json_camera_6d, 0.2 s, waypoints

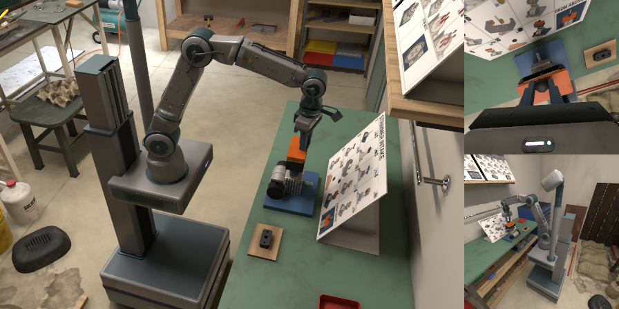R 239 -34 1241, 0 77 64, -54 54 -65, 26. Base. Camera 987, 0 -77 -63
{"arm": {"position": [0.239, -0.034, 1.241], "rotation": [0.840, 0.346, -0.417, -0.542, 0.536, -0.647], "gripper": 0.026}, "base": [0.000, 0.000, 0.000]}

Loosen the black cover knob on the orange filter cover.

{"arm": {"position": [0.238, -0.035, 1.240], "rotation": [0.836, 0.351, -0.422, -0.549, 0.533, -0.644], "gripper": 0.041}, "base": [0.000, 0.000, 0.000]}
